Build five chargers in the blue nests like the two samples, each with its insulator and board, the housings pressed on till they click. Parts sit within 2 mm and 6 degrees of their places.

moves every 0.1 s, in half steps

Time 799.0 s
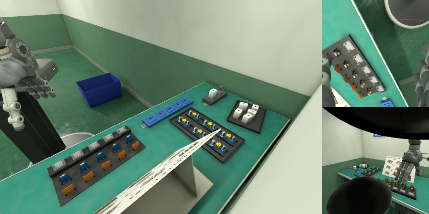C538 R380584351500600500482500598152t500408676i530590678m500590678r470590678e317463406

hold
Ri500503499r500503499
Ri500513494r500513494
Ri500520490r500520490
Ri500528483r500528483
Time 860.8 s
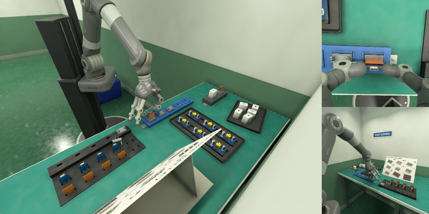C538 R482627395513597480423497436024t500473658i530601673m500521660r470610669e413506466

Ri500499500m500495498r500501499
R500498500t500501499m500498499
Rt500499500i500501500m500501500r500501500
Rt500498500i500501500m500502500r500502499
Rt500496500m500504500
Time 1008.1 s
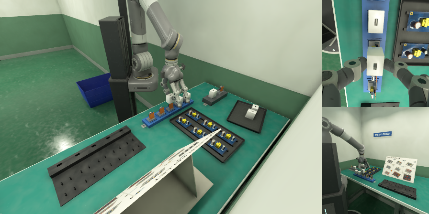C538 R509614418502600497563496423023t500475675i530599675m500522677r470599675e461496492

R500524500
R500528500
R500528500
R500528500
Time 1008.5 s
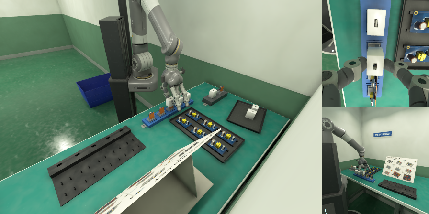C538 R509621418502600497563497423023t500475675i530599675m500522677r470599675e464496490

R498524501
R500518500
R500510500
hold
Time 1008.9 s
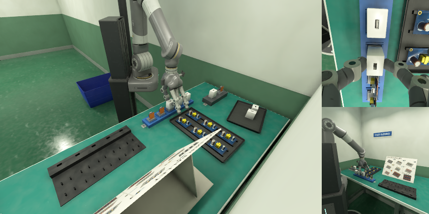C538 R509624418502600497563496423023t500475675i530599675m500522677r470599675e466496487

hold
hold
R500502500
R500506500
R500510500
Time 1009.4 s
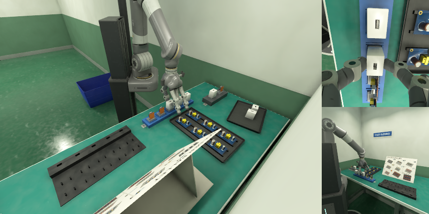C538 R509625418502600497563496423023t500475675i530599675m500522677r470599675e466496487

R500510500
R500510500
R500512500
R500516500
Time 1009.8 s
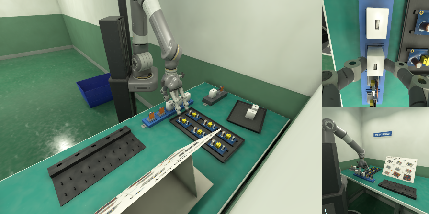C538 R509626418502600497563496423023t500476675i530599675m500522677r470599675e467496486

R500520500
R500522500
R502500499
R500500500
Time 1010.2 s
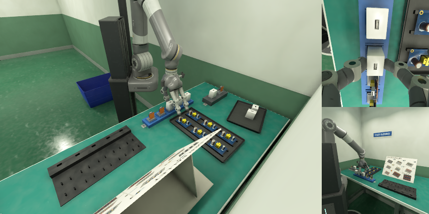C538 R510626418502600497563496423023t500475675i530599675m500522677r470599675e467496486

hold
R500502500
hold
hold
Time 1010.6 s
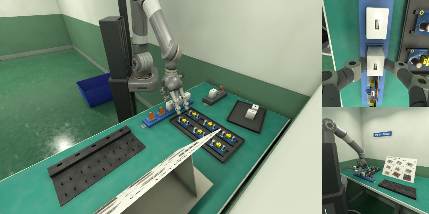C538 R509626418502600497563496423023t500475675i530599675m500522677r470599675e467496486

R500500500t500514495m500476491
R500498500t500503499m500494498
Rt500499500m500501500
Rt500498500m500502500
Rt500497500m500503500
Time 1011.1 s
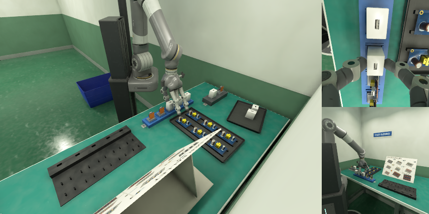C538 R509626418502600497563496423028t500473675i530599675m500524678r470599675e466496486

Rt500495500i500503498m500506500r500503498
Rt500493500i500514491m500506500r500514491
Rt500495501i500519487r500519487
Rt500498501i500518487r500518487
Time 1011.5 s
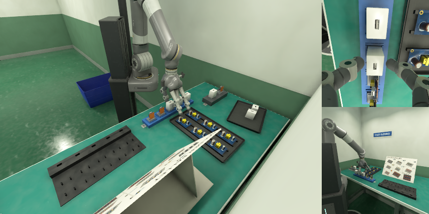C538 R509626418502600497563496423040t500467675i530613666m500530678r470614666e466496486

Ri500513490r500512490
R500492500t500497500i500508494m500504500r500508494
R500470500
R506448501i500502498r500502498
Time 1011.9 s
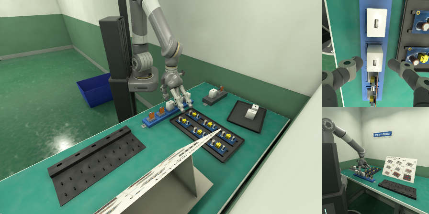C538 R510621418502600497563496423045t500465676i530624657m500534678r470625657e465496488

R521436501500498500500t500498500
R547442498500496500500r500501499
R580466498501496502500r500503497
R606490498501494502500i500503497r500503497
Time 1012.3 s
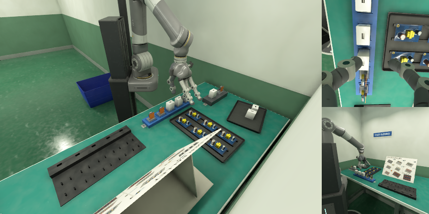C538 R523611418502600497565496424047t500464676i530620661m500534678r470621660e465496489

R617502496500492500500r500505496
R618502498502492499500i500503497r500503497
R618500500500492497500
R618500498499492498500i500503497r500504496
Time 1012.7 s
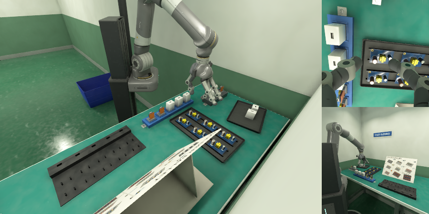C538 R549611417501600497570497429047t500464676i530619662m500534678r470620661e479498479

R618500498499492498500i500503497r500503497
R618502498500492497500i500503497
R618502498500490497500i500507494
R618500498500490497500r500503497
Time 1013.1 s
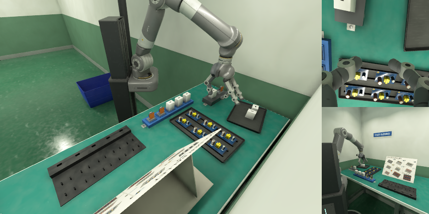C538 R576611417502600498575497434047t500464676i530620661m500534678r470619662e496504470

R618500498499492498500i500508493
R617500499498492497500i500503497r500503497
R620500499499492496500r500506494e572552468
R617500496500492497500
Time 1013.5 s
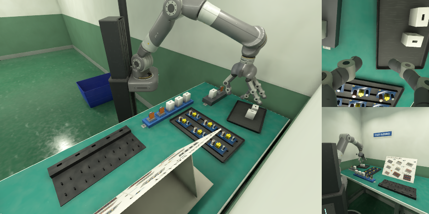C538 R602611417502600498579497438047t500464676i530624657m500534678r470618663e513515463

R614502496499492498500
R611506498499492498500
R598512498499494498500
R586522495499494496500
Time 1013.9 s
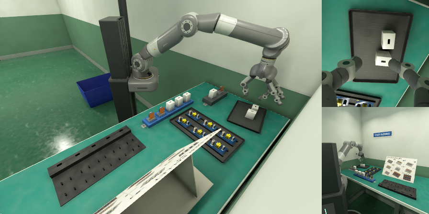C538 R625613416502600498582497442047t500464676i530625657m500534678r470619662e532533458

R564538497
R540552496499498498500
R520550497499498498500
R506540498
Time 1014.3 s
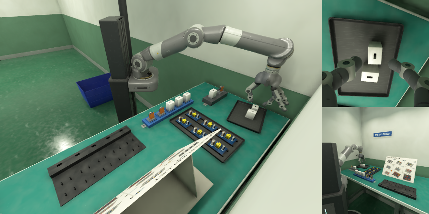C538 R633623416503600498583497444047t500464676i530625657m500534678r470619662e541547457

R499522498
hold
hold
hold
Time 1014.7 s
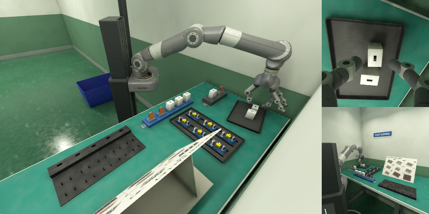C538 R633625416503600498583496444047t500464676i530625657m500534678r470619662e541546456

hold
R500510500t500503500m500497500
R501520502t500505500m500495500
R501526502m500495500
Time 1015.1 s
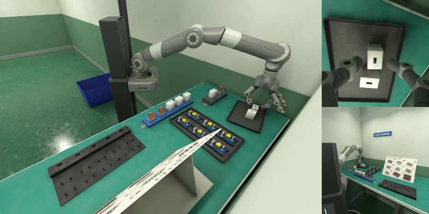C538 R633628416503600498583496444041t500466676i530625657m500531678r470619662e541547456

R500524500t500505500m500495500
R500518500t500505500m500495500
R500512500t500505500m500495500
R500508500t500505500m500495500
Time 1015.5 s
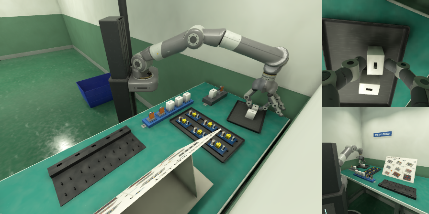C538 R633632416503600498583496444030t500472676i530625657m500525678r470619662e541548456

Rt500505500m500495500
Rt500505500m500495500
Rt500504499i500499501m500493498r500505495
Rt500512495i500494505m500480492r500502498
Rt500521491i500493506m500468484r500499501
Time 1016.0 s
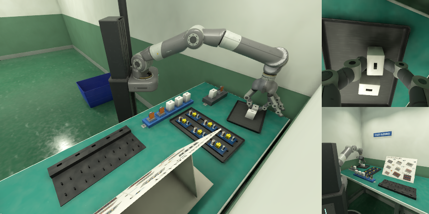C538 R633632416503600498583496444024t500475676i530622659m500523678r470618663e541548456

R500496500t500523490i500492506m500465483r500495504
R500472500t500523491i500492506r500494504
R498444501i500492506r500494504
R494420502i500492505r500494504
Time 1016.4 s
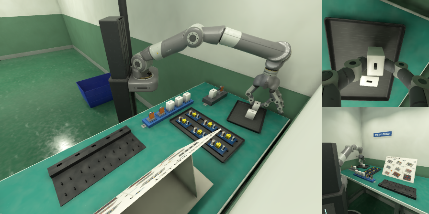C538 R633624416504600498583496444023t500476675i530612667m500522677r470611668e541546457

R484416500i500492505m500465484r500492505
R458438495501502502500i500492505
R429466495501504502500i500492505r500495503
R414482495500506500500i500492505r500496502
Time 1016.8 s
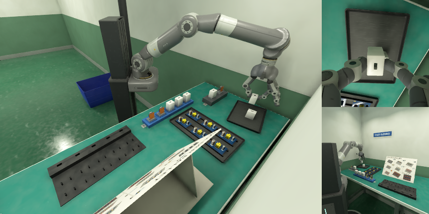C538 R622612415504600498582496442023t500476675i530603673m500522677r470604673e533534458

R401490495500506500500i500492504
R390496493501506502500
R380498491500508503500r500497501
R376498492500508503500i500498501r500497501e413436516
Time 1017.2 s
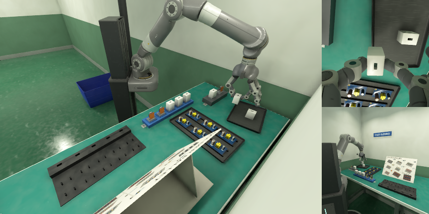C538 R597611414504600497578495438023t500476675i530596676m500522677r470599674e514516462

R373500492501508502500r500496501
R374500490501508502500r500496502
R374500493501510502500
R374498493501510502500
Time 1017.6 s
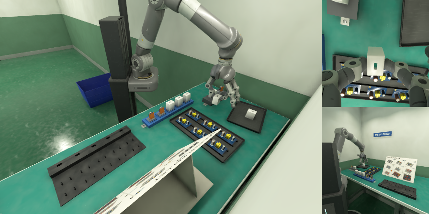C538 R568611412504600497574495433023t500476675i530595676m500522677r470595676e495504468

R374498490501508502500
R374500490500508503500
R376500492501510504500
R374500490502508503500
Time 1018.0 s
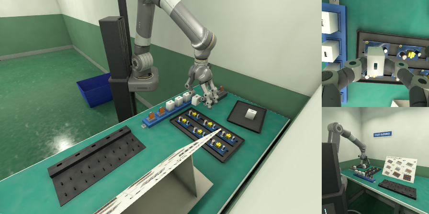C538 R540611410504600497569495428023t500476675i530595676m500522677r470595677e480498476

R376500489501508502500
R376498492500508503500
R381498492500506503500
R390500491501506502500
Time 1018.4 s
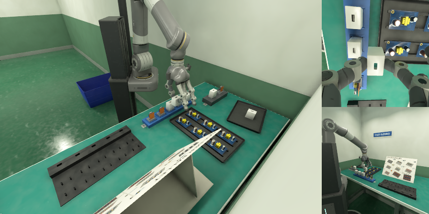C538 R513611408504600496565495425023t500476675i530595676m500522677r470595677e467496485

R404502492501506502500
R421502494
R442506495
R461512496
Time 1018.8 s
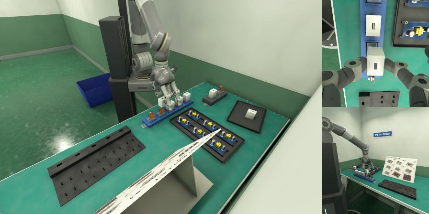C538 R497613407504600497564495423023t500476675i530595676m500522677r470595677e462496490

R482508497
hold
R500500500500502503500
hold
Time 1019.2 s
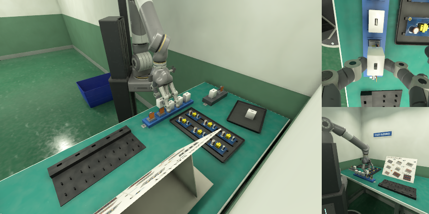C538 R496613407502600497563496423023t500476675i530595676m500522677r470595677e462496489

hold
R499508498
R499518498
R500524500
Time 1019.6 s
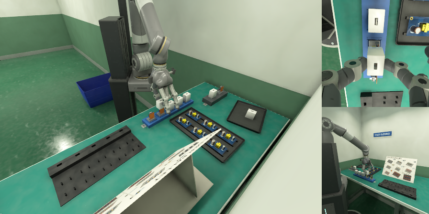C538 R496616407502600497563496423023t500476675i530595676m500522677r470595677e463496488

R500526500499500498500
R500528500
R500528500
R500524500
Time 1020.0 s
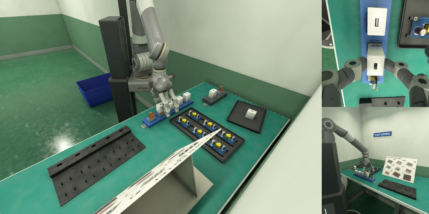C538 R496622407503600497563496423023t500476675i530595676m500522677r470595677e465496485

R501520502
hold
R500502500
hold
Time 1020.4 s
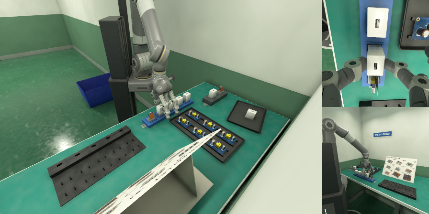C538 R496624407503600496563495423023t500476675i530595676m500522677r470595677e466496484

hold
R500502500
R500506500
R500510500
R500512500
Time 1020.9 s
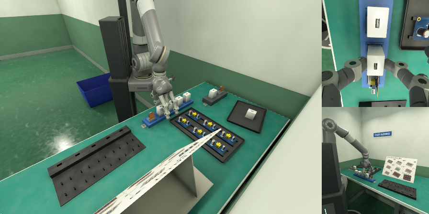C538 R496625407503600496563495423023t500476675i530595676m500522677r470595677e467496483

R500510500
R500512500
R500516500
R500520500
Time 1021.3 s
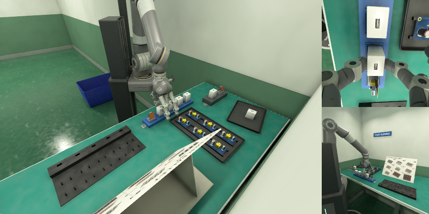C538 R496626407503600496563495423023t500476675i530595676m500522677r470595677e467496482

R500524500
R500500500
hold
hold
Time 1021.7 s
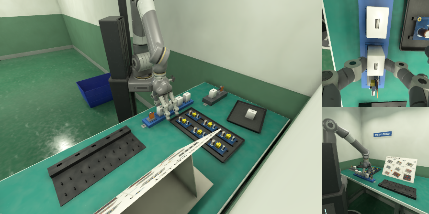C538 R496626407503600496563496423023t500476675i530595676m500522677r470595677e467496483

hold
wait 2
R500500500t500516494m500475490
R500498500t500505499m500492498
Rt500499500m500501500
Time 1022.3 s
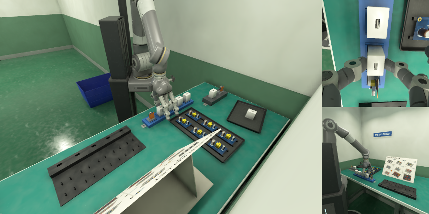C538 R496626407503600496563495423024t500476675i530595676m500523678r470595677e467496483

Rt500498500m500502500
Rt500497500m500503500
Rt500496500i500502499m500504500r500502499
Rt500493500i500515492m500505500r500516491
Rt500495500i500522487r500519489
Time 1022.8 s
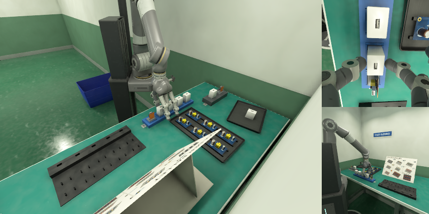C538 R496626407503600496563495423034t500471676i530599675m500528678r470599675e467496483

Ri500522486r500519488
R500488500t500495500i500514490m500505500r500515489
R500464500i500509493r500511491
R508444501500496500500r500508494
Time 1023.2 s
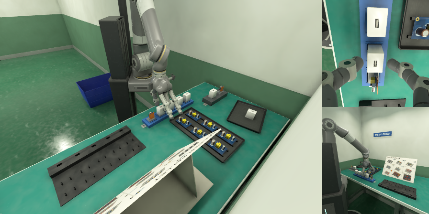C538 R496622407503600496563495423045t500465676i530621660m500533678r470620661e465496485

R528434500500486500500i500503497
R557446498501476502500i500503497
R590472497501470502500
R613494497501464502500i500504496
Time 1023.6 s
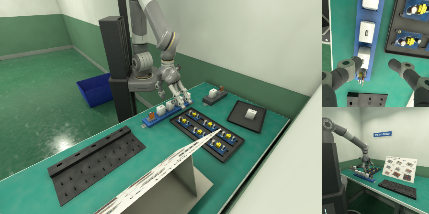C538 R508611407503600497575495434047t500464676i530621660m500534678r470624657e465496486

R620502499502458499500
R620502499500456497500i500505496
R620500499499454498500
R621500498500450500500i500503497
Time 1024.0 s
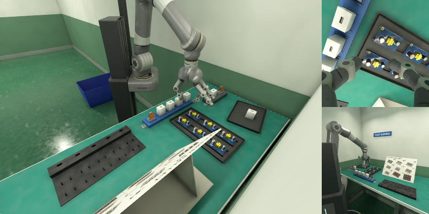C538 R535611406503600498593496463047t500464676i530624657m500534678r470624657e477498477

R621500498502448499500
R621502498500448497500
R620502499500450497500
R620500499499450498500
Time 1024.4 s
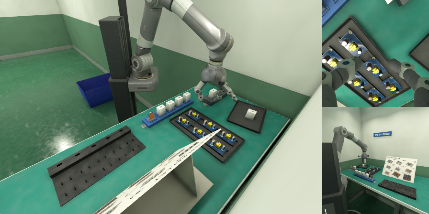C538 R562611406503600501600497502047t500464676i530625656m500534678r470624657e493504467

R620500496499448498500
R621500498500450497500
R620500496500452497500
R618500498499452498500
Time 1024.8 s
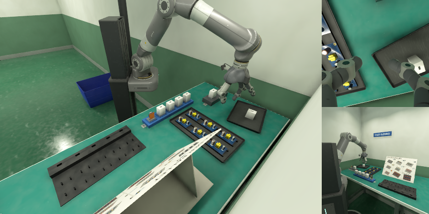C538 R589611406503600502591496541047t500464676i530625656m500534678r470624657e509514458

R620502499499456498500
R617506499499460498500
R608516498499464498500
R587530497499472496500
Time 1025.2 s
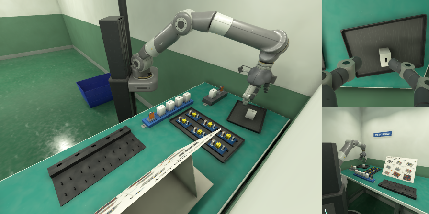C538 R615613405502600503574497568047t500464676i530625656m500534678r470624657e528533451

R558546499499478496500
R532552498499484498500
R513548497499492498500
R502534499
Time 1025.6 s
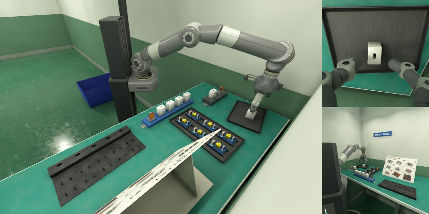C538 R623623405502600503564496576047t500464676i530625656m500534678r470624657e535544448

R497512500499500498500
R500500500
hold
hold
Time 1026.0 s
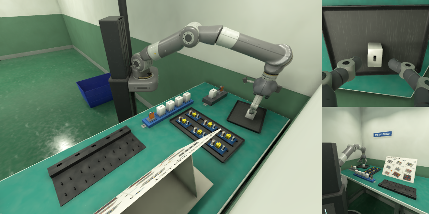C538 R623625405502600503564496576047t500464676i530625656m500534678r470624657e535543448

R500510500500498500500t500504500m500495500
R501520502
R501526502t500504500m500495500
R500524500t500504500m500495500
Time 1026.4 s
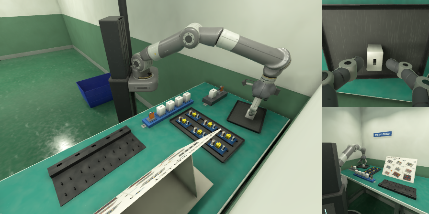C538 R623629406502600503564496577039t500467676i530625656m500530678r470624657e535544448

R500518500t500504500m500495500
R500512500t500504500m500495500
R500508500t500504500m500495500
Rt500504500m500495500
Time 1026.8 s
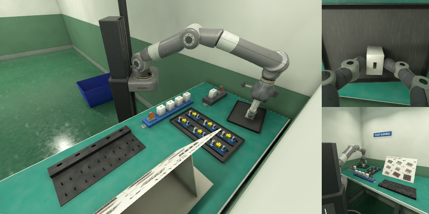C538 R624632405502600503564496577029t500472675i530625656m500524678r470624657e535545448

Rt500504500m500495500
Ri500499501m500494498
Rt500511496i500494505m500481492r500497502
Rt500520492i500493506m500469485r500493506
R498496501t500523491i500493506m500466484r500493506
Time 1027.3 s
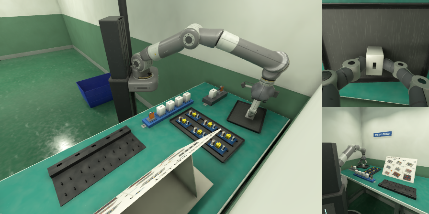C538 R624632405502600503564496577024t500474675i530621660m500521677r470621660e535545448

R498474501t500523491i500492506r500492506
R500448500i500492506r500492506
R497426500500504500500i500492506r500492506
R487420500500510500500i500492505r500492505
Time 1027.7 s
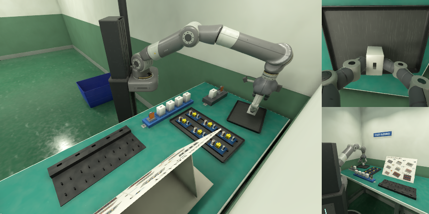C538 R623622405503600503565496576023t500474675i530612667m500521677r470612667e534542449

R455434498500518500500i500492505r500492505
R418456494500526500500i500492505r500494504e431416507
R394476492501532502500i500492504r500493504
R384492493501536502500
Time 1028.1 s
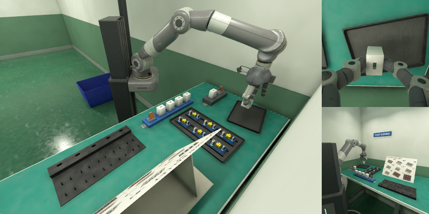C538 R607611404503600502578496563023t500474675i530602673m500521677r470604673e520526451

R381500492501540502500i500496502r500498501
R380498491501544502500i500495502r500498501
R380498491501546502500
R381500492501546502500
